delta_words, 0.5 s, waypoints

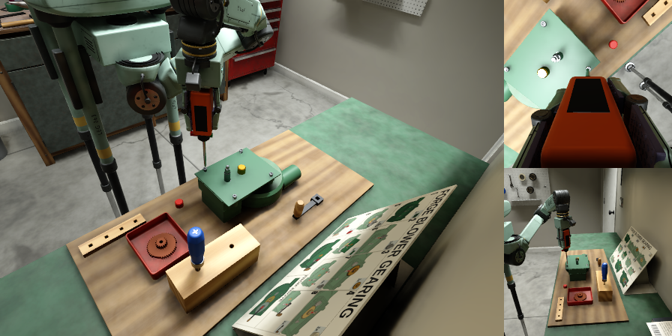R -82 359 539, 0 100 0, -100 0 4, 41. Camera 623, 5 68 73, 100 -8 0

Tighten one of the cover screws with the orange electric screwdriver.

R down 18 away 1 tipaway 0 close 9
